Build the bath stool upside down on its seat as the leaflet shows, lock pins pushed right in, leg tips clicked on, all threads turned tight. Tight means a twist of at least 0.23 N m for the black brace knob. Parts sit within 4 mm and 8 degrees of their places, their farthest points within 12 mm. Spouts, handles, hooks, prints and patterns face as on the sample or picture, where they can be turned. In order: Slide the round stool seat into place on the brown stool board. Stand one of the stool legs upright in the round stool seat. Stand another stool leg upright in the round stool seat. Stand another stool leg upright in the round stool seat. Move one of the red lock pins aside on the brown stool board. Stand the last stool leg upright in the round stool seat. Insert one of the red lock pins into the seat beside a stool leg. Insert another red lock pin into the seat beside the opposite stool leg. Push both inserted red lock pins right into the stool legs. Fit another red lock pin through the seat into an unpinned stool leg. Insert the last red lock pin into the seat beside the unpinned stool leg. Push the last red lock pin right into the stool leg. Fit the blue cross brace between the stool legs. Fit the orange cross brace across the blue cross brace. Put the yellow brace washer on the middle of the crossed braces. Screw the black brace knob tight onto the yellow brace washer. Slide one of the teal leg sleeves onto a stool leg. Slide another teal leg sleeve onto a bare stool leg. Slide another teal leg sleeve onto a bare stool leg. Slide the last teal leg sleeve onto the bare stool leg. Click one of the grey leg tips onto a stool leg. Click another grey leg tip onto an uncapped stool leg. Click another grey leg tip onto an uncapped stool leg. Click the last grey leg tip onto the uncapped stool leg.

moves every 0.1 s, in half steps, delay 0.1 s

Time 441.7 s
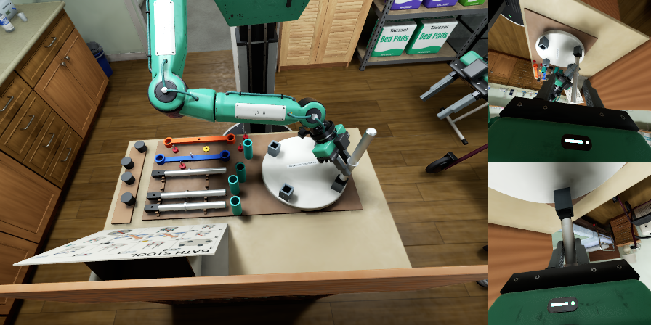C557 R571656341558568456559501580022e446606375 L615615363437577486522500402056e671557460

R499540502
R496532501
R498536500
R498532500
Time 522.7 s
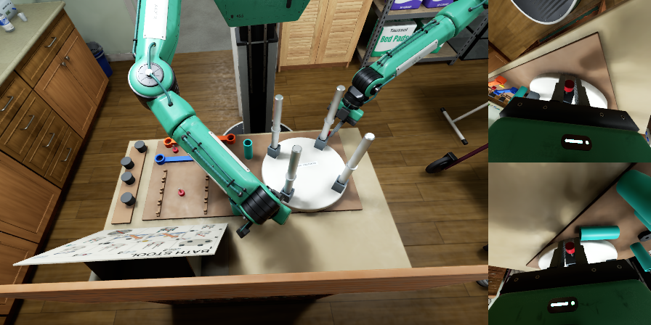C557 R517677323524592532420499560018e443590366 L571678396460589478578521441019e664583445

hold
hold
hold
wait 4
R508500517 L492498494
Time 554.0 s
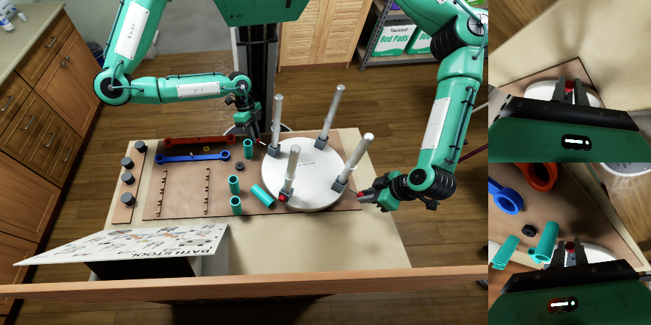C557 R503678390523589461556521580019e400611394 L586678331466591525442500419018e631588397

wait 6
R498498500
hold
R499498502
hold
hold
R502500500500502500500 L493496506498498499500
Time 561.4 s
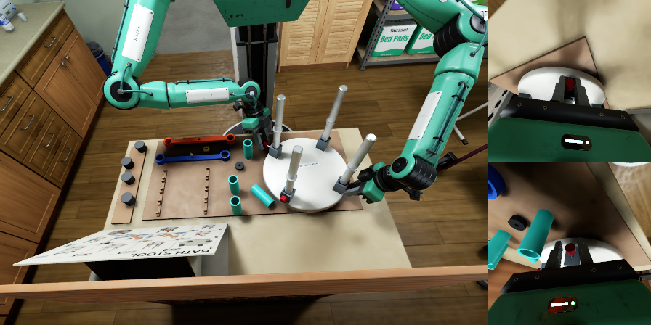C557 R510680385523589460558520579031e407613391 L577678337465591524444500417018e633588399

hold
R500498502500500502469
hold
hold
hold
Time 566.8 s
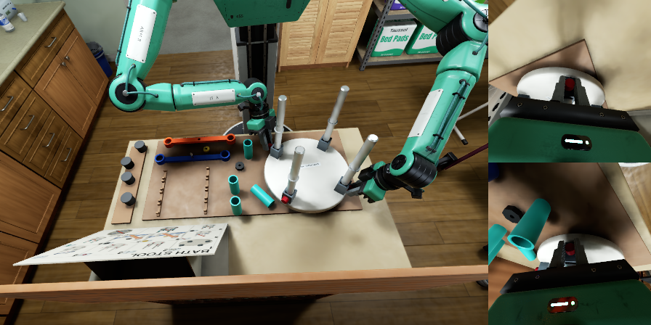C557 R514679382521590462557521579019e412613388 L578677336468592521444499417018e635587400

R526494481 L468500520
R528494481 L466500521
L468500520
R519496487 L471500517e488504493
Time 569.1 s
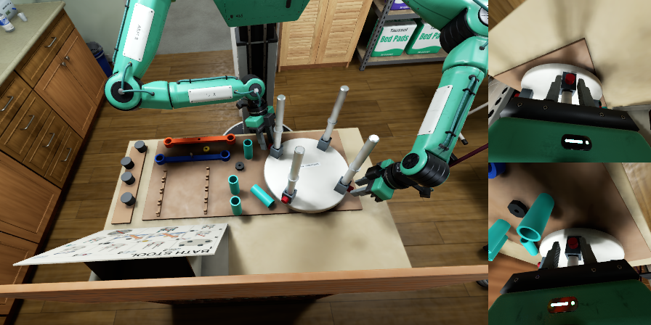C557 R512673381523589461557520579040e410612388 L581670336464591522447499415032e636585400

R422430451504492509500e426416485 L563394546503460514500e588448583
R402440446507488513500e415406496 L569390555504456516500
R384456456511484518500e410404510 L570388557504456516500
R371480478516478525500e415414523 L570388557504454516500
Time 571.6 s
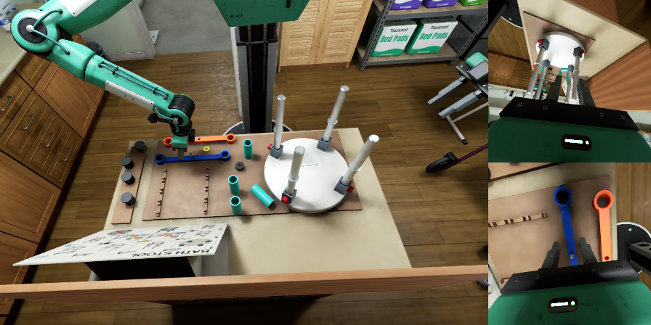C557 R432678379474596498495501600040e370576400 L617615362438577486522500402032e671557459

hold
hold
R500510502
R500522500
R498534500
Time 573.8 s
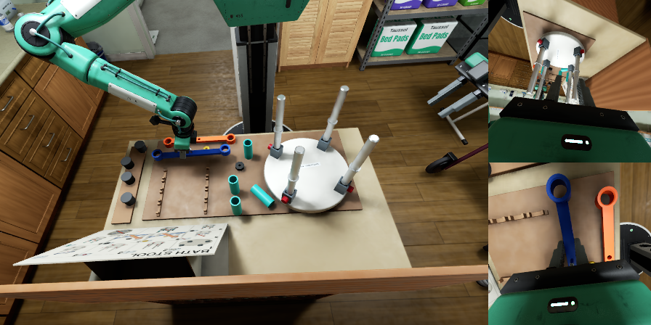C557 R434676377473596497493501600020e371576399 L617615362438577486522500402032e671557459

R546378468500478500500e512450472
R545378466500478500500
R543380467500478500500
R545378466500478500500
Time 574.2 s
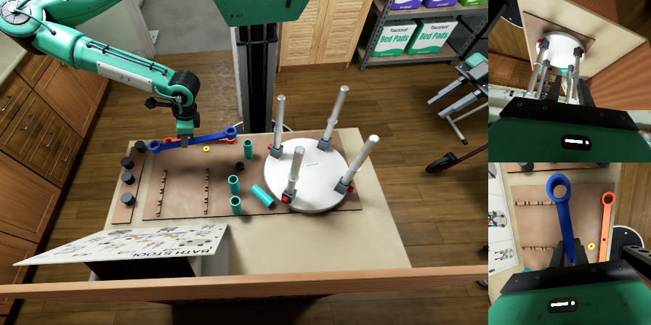C557 R443651370474596493478501598020e372565394 L617615362438577486522500402032e671557459

R547380466500478500500
R552382467500478500500e536442460
R564388468500478500500
R579398470500476500500
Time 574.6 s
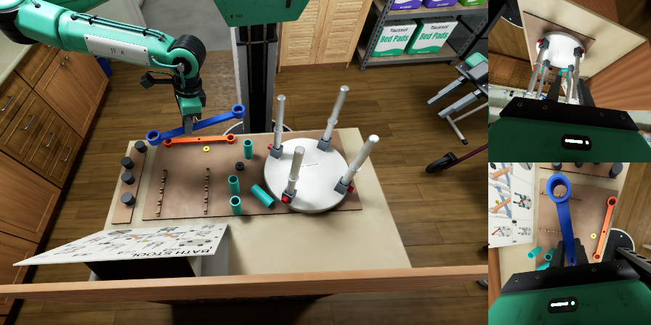C557 R454626363475596489463501593020e378554387 L617615362438577486522500402032e671557459

R595414475500474500500
R608428478500474500500
R619448483500476500500e610468436
R627466489500476500500e619474440
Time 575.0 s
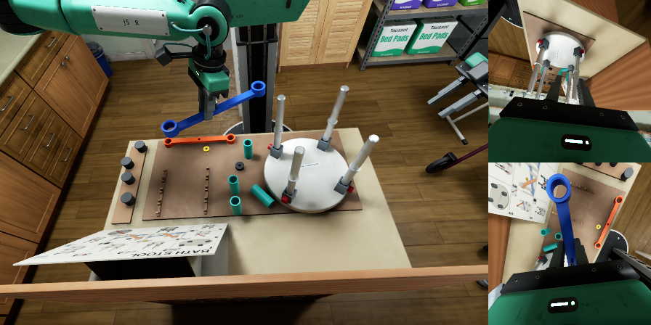C557 R473607357477596485446500584020e393545375 L617615362438577486522500402032e671557459

R630480493500476498500
R631490497500478498500
R631498497500478498500
R631500497500478498500
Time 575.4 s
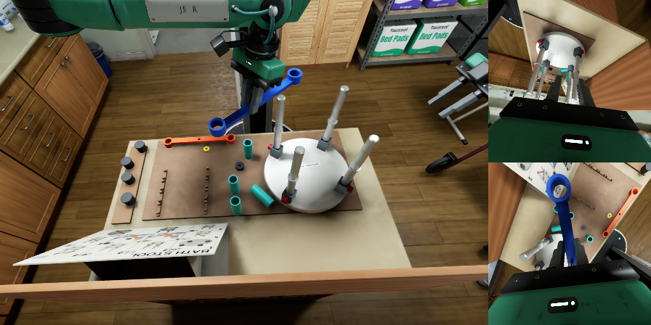C557 R501602355480596482433500574020e419541364 L617615362438577486522500402032e671558459

R631500497500478498500e623498482
R625500498498480499500
R605506499498484499500
R578518499499488496500
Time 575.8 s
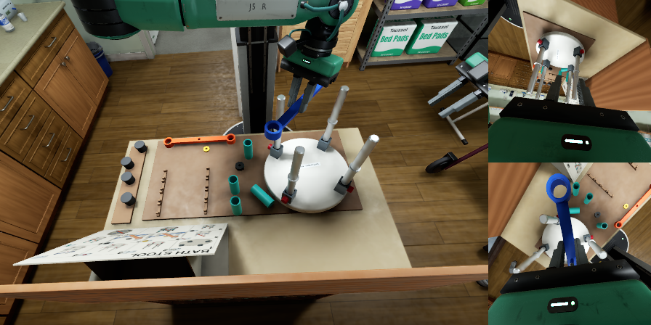C557 R529602354482596479422499563020e446541360 L617615362438577486522500402032e671557459

R541526498499492496500
R512528499
R498520500
hold
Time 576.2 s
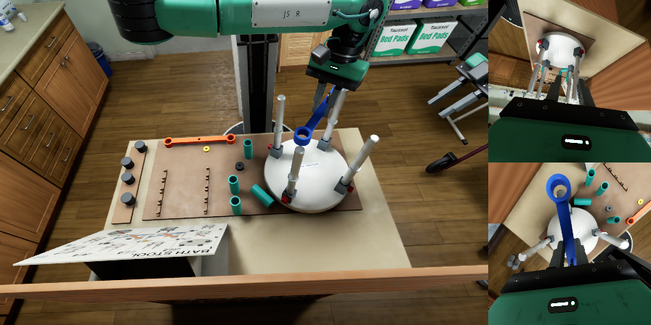C557 R541607354485596477418501558020e456545360 L617615362438577486522500402032e671557459

hold
hold
hold
hold
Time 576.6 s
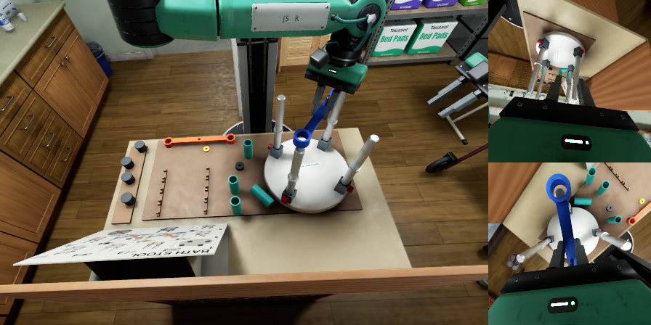C557 R541608354485596477418501558020e456545360 L617615362438577486522500402032e671557459

R496498501
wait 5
R497498503
hold
hold
hold
R498506499502500500500
R499516496
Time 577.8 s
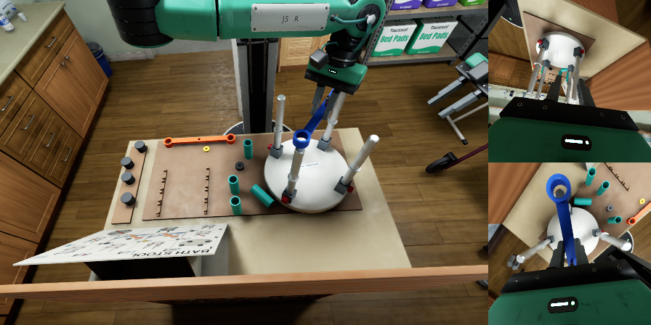C557 R541609353485596477418501558020e456545360 L617615362438577486522500402032e671557459

R499522496502502500500
R500524500
R498530500
R499538502
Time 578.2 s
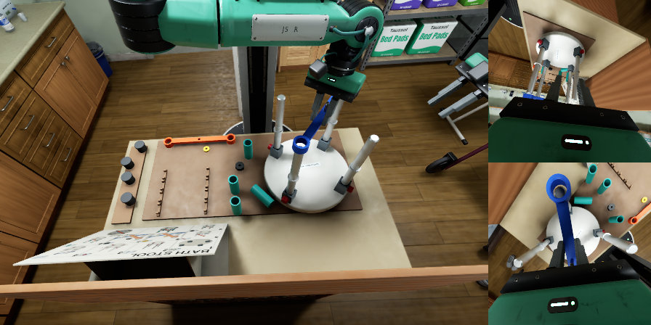C557 R541613352485597479419500558020e456548359 L617615362438577486522500402032e671557459

R499554502
R499566502e511536502
R497572503e509536502
R497574503e507538502
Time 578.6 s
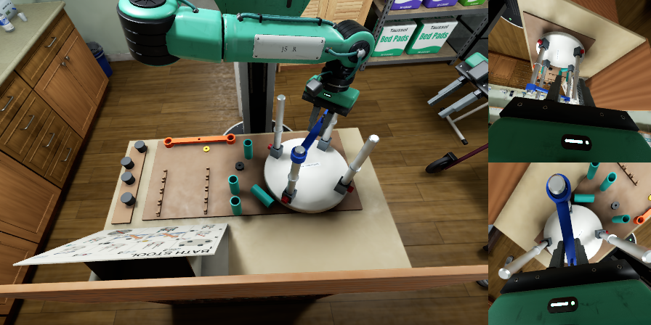C557 R541625352485597479419500558020e457555360 L617615362438577486522500402032e671557459

R497574503
R499570502
R499560502
R499544502
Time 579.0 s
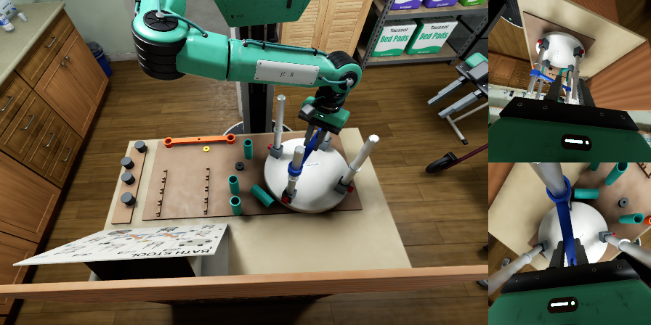C557 R541641352485597479419500558020e459563360 L617615362438577486522500402032e671557459

R497522503
hold
hold
hold
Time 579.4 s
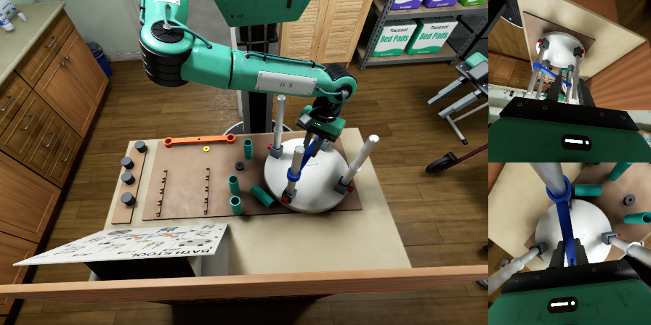C557 R541647352485597478419501558020e459567361 L617615362438577486522500402032e671557459

R497500503502500500520
hold
hold
R498498500500500500500
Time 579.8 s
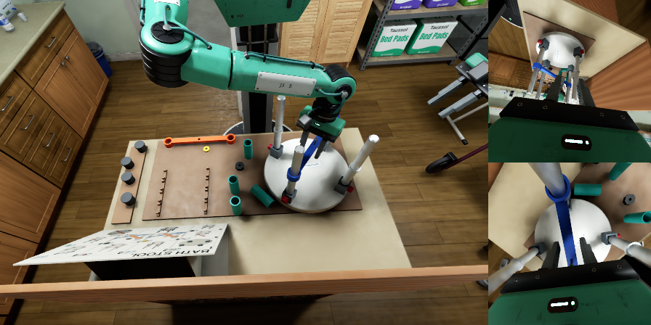C557 R541647352485597479419500558040e459567361 L617615362438577486522500402032e671557459

R498494500
R498480500
R494462501500502500500
R478440501500508500500
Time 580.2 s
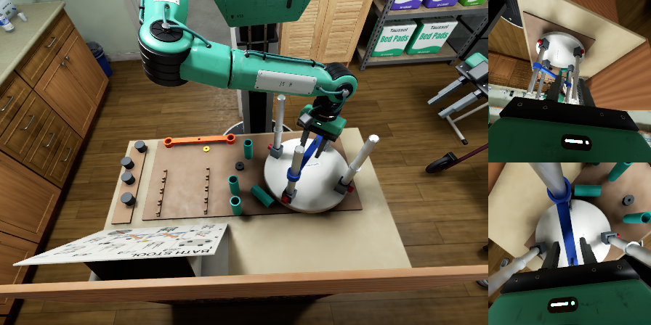C557 R541644352485597479419500559040e459566361 L617615362438577486522500402032e671557459

R453426503501518498500e457456492
R418420502501532496500
R390426504503544495500
R372436509503550497500
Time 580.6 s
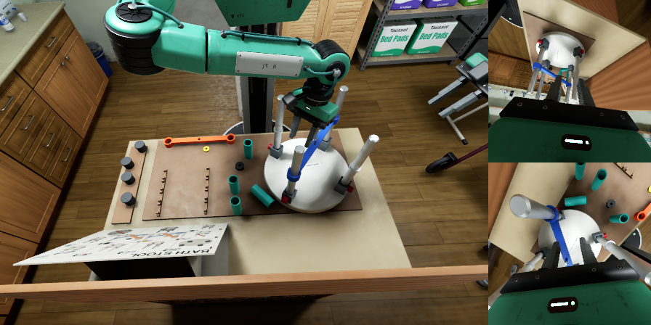C557 R529630352484597482430502571040e449558359 L617615362438577486522500402032e671557459

R368448516503548497500
R368478532503544497500e378488524
R369508546503540497500
R378540559504530499500
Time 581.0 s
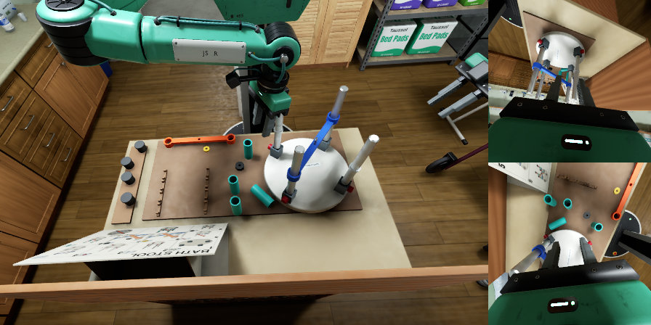C557 R502622357482598490457502590040e422554362 L617615362438577486522500402032e671557459

R389564566502522500500
R395576569502518500500
R402578569502518500500
R404580569502516500500
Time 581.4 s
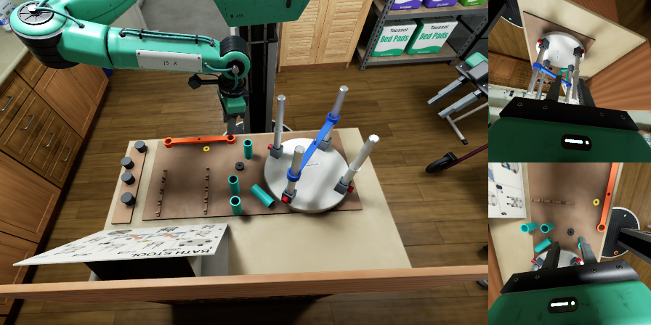C557 R479635370482598494473501596040e400560371 L617615362438577486522500402032e671557459

R404580569502516500500e419536563
R402578569502516500500e420528569
R403578567500516500500e422526575
R403578567500514498500e427522582
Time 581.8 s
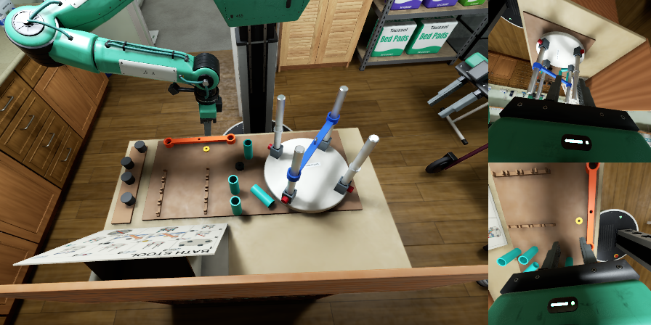C557 R459652384482598497484500599040e382568385 L617615362438577486522500402032e671557459

R407578564501514498500e432518585
R415578558502514500500
R429574548500512500500
R458560529
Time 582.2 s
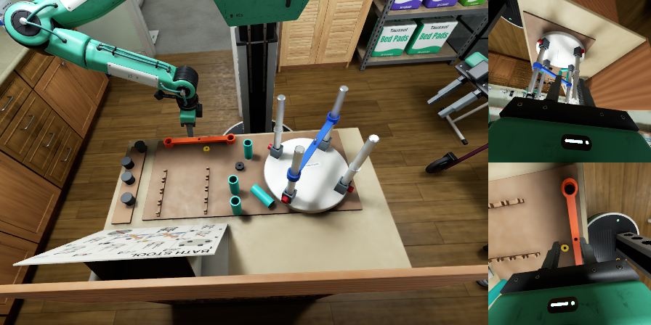C557 R440669397483599499494500600040e368573402 L617615362438577486522500402032e671557459

R484542512500502500500
R499522502 L500498500
R500508502
hold
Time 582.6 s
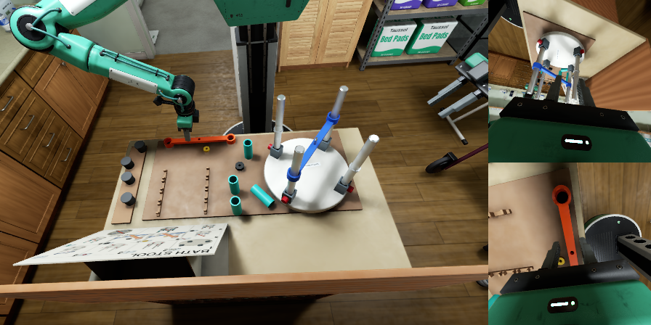C557 R437677399483599499496500600040e366576406 L617615361438577486522500402032e671557459

hold
hold
hold
hold
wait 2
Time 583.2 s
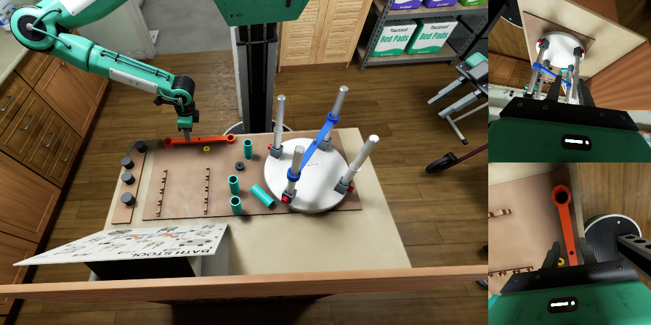C557 R437677399483599499496500600040e366576406 L617615361438577486522500402032e671557459

R500500500
hold
hold
hold
R500510500
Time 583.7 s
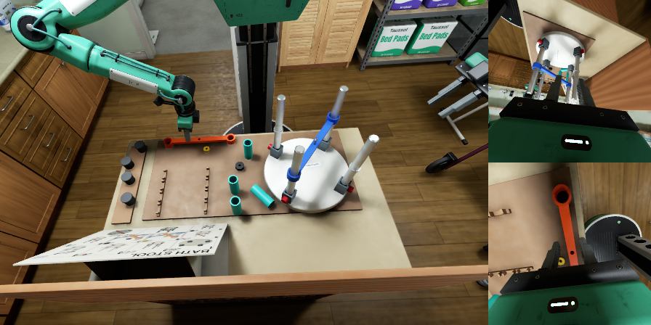C557 R437677399483599499496500600040e366576406 L617615362438577486522500402032e671557459

R500520500
R500532500
R500540500
R500538500
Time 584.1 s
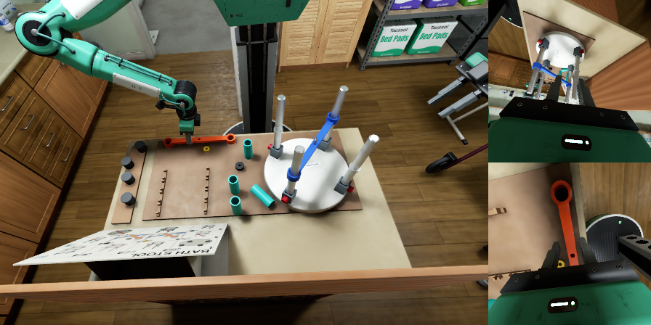C557 R437683399483599499496500600040e367578405 L617615362438577486522500402032e671557459

R500530502e510512489
R500516502e506506492
Re501500496
hold
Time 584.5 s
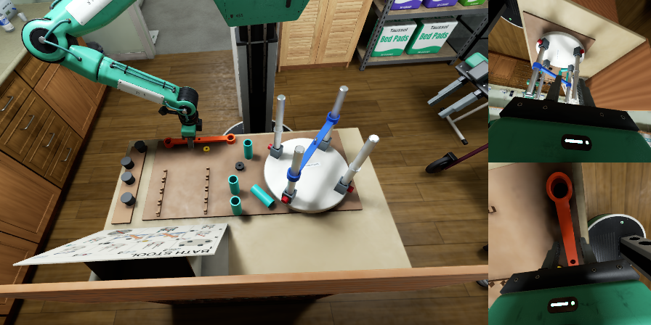C557 R437688399483599499496500600040e369581404 L617615362438577486522500402032e671557459

hold
R499498502500502498475
hold
R498500500500500500500
hold
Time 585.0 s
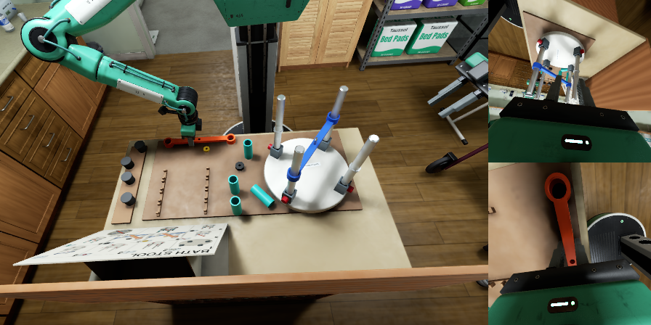C557 R437688399484599500497500600020e369581404 L617615362438577486522500402032e671557459

R498498500
R498482500
R499462496
R499444471498504500500
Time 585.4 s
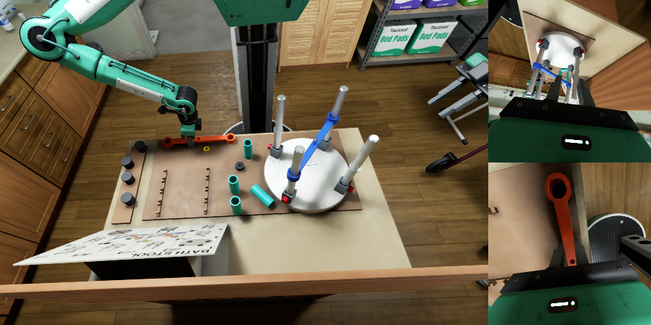C557 R437686398483599500497500600020e369581404 L617615361438577486522500402032e671557459

R500436440500508500500
R499436405500512500500e505458478
R504440384500516500500e513462468
R525436385500520500500e526470455
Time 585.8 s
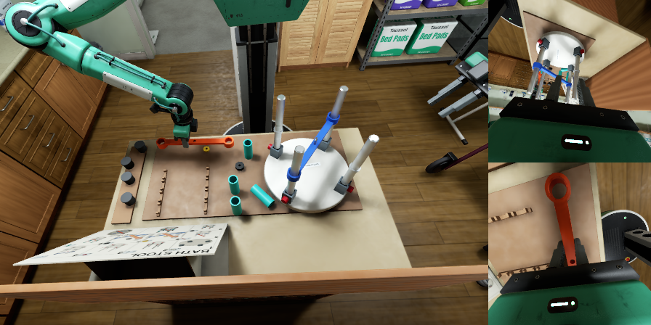C557 R437673383483599500503500600020e367573403 L617615362438577486522500402032e671557459

R550426401500522500500e540476443
R581420437498520500500e556484433
R604418470500520500500e563490431
R615420492500518500500e573492429
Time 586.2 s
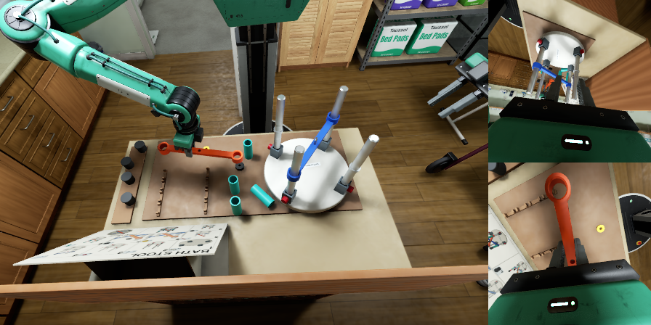C557 R450658365483599503519500598020e375568392 L617615361438577486522500402032e671557459

R617422500500518500500e581488429
R618422502500516500500e586486432
R618422502500516498500e593482436
R618422502500518498500e599480441
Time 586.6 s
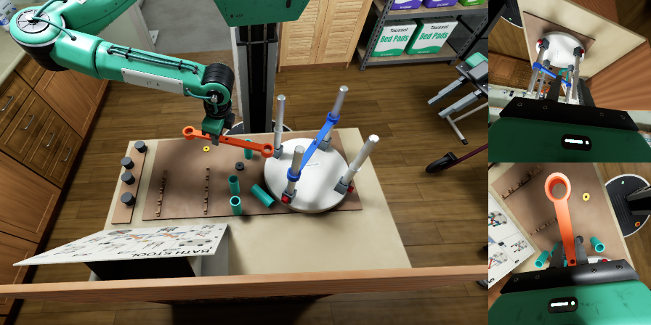C557 R475641365483598505531501595020e392565377 L617615361438577486522500402032e671557459

R618422502500518500500e604480446
R618422504500518500500e605476451
R618422504500516498500e607470459
R616424502500516498500e607468467
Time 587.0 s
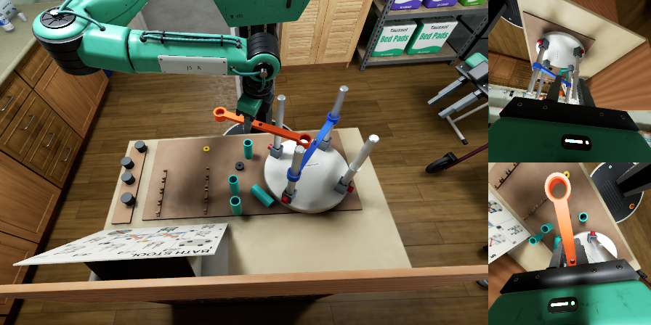C557 R501625365484598507544501590020e414561365 L617615361438577486522500402032e671557459

R618422502500518498500
R616426502500518500500
R612428501500516500500
R591448500500512498500
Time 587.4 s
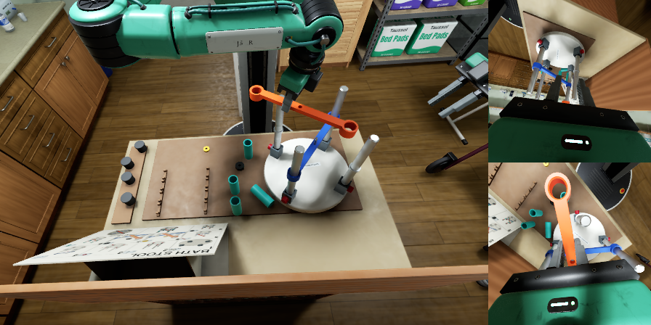C557 R526609365485598509555501584020e437554359 L617615362438577486522500402032e671557459

R566470502500510498500
R533500502
R511520502500502498500
R499520502e504508499
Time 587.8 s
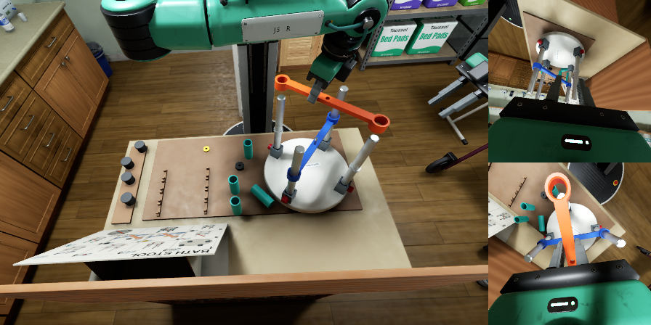C557 R539605365486598510560501580020e452551359 L617615362438577486522500402032e671557459

R498508500
hold
hold
hold
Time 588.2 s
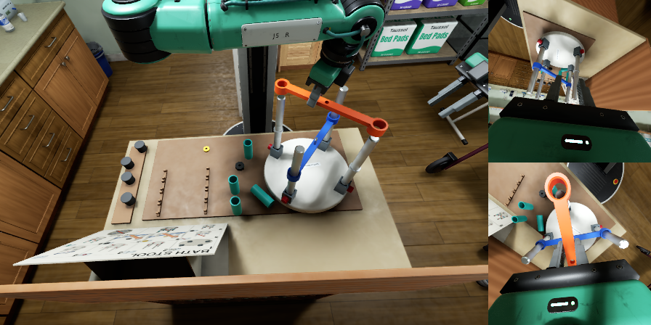C557 R539607365486599510560500580020e452552359 L617615362438577486522500402032e671557459

R497498503
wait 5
R497498503
hold
hold
R497496503
hold
R499498502
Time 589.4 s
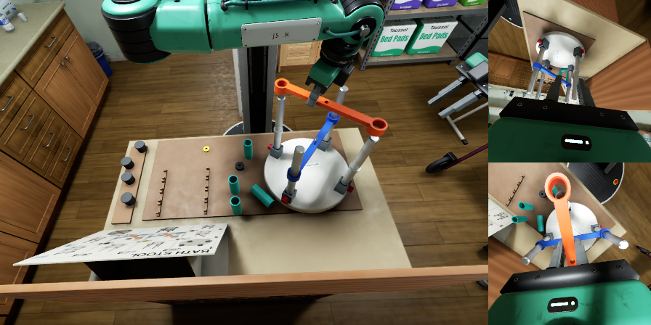C557 R539607365486599510560500580020e452552359 L617615362438577486522500402032e671557459

R500508500
R501516496498502499500
R501522496497502497500
R500524498
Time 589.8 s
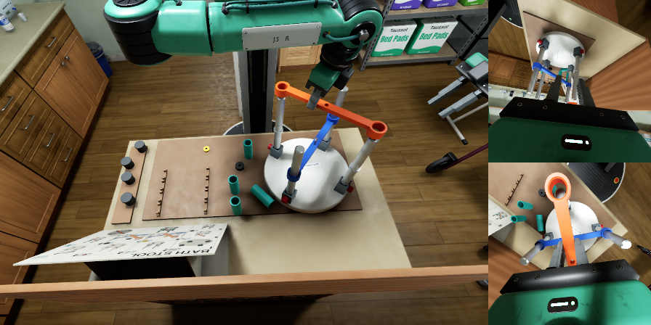C557 R539610364487599509560501580020e452553359 L617615362438577486522500402032e671557459

R498528500498500499500
R498532500
R499548502
R499564502
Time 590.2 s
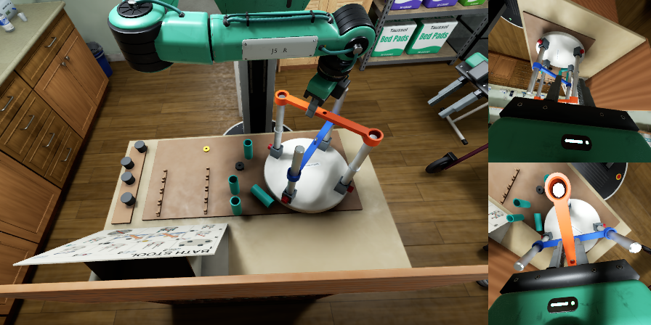C557 R539617364488599508560501580020e452557359 L617615362438577486522500402032e671557459

R497572505e505534503
R497570503
R499558502
R499540502
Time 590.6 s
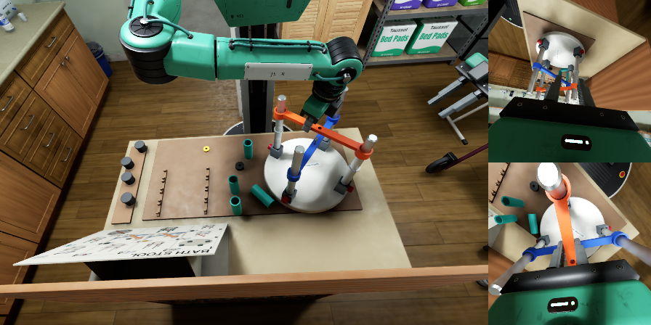C557 R539632364487599508560501580020e453564360 L617615361438577486522500402032e671557459

R499520502
R496508501
hold
hold
